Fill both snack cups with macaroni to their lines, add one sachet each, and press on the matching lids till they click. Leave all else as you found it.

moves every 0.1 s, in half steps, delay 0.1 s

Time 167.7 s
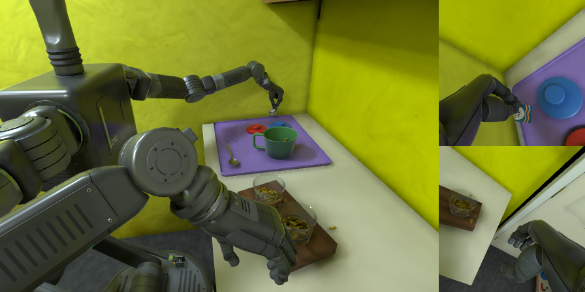C530 R509583309500600500600500501040t515519624i521575625m505574625r488574622l473577609e424546259 L566613539498599512402500481000t515456625i524451625m508450626r490457556l478458551e469574509

hold
hold
hold
hold
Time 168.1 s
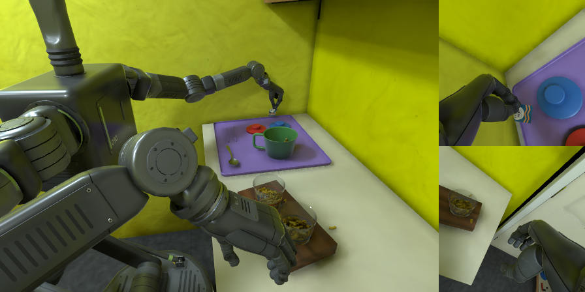C530 R509583309500600500600500501040t515519624i521575625m505574625r488574622l473577609e424546259 L566613539498599512402500481000t515456625i524451625m508450626r490457556l478458551e469574509

hold
L498480495
L497462487500502500500
L494454459499508502500
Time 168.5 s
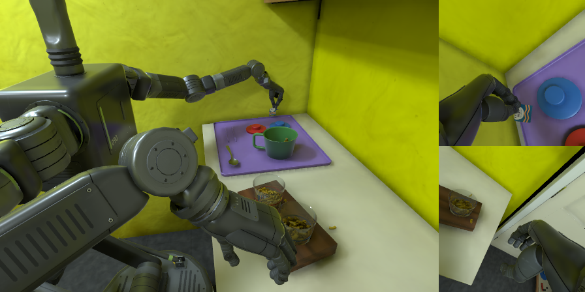C530 R509583309499600500600501501040t515519624i521575625m505574625r488574622l473577609e424546259 L566609538498599512402500481000t515456625i524451625m508450626r490457556l478458551e468573509

L487456427499514502500
L484460405497516501500
L483464398497518501500
L482466395497518501500
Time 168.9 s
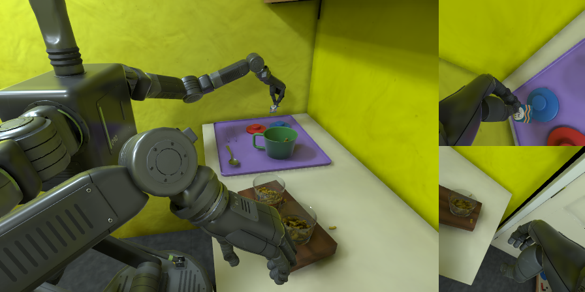C530 R509583309500600500600500501040t515519624i521575625m505574625r488574622l473577609e424546259 L564602523499599511400500490000t515456625i524451625m508450626r490457556l478458551e466575511

L483466394497518501500
L483466394496520503500e508500493
L483466394496520503500
L483470394497518501500
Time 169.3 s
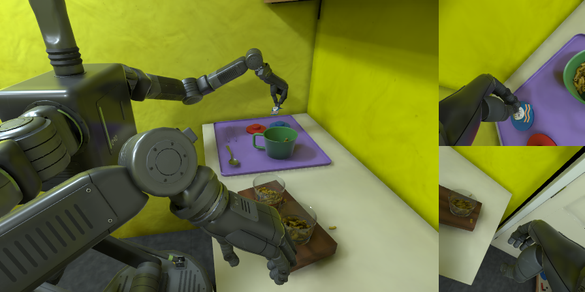C530 R509583309500600500600500501040t515519624i521575625m505574625r488574622l473577609e424546259 L561595501500599510400499504000t515456625i524451625m508450626r490457556l478458551e466577510

L482478391497518501500
L482484391496520503500
L484490392496520503500
L484492392497520501500
